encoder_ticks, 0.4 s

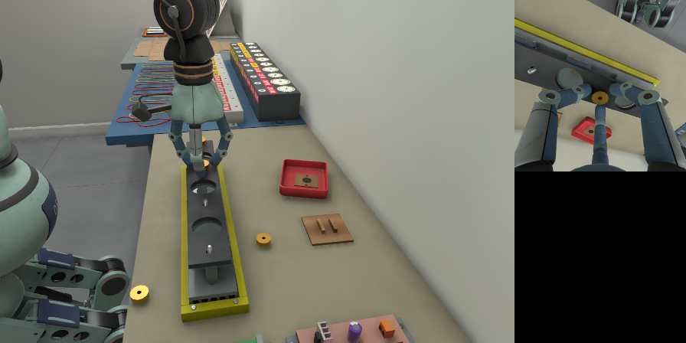R joints 35 12 120 10 40 -107, 311 -227 103, 1 0 -100, 43 90 1, 33, tips 0 -24 146, 21 12 146, -21 12 146. Torso joints 197. Base. Camera 142 -744 414, 41 75 -52, 88 -47 1
2447,2185,3414,2162,2498,832,33,0,-24,146,21,12,146,-21,12,146,197,0,0,2048

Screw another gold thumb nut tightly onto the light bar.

2445,2185,3414,2157,2497,236,24,0,-20,146,17,10,146,-17,10,146,197,0,0,2048
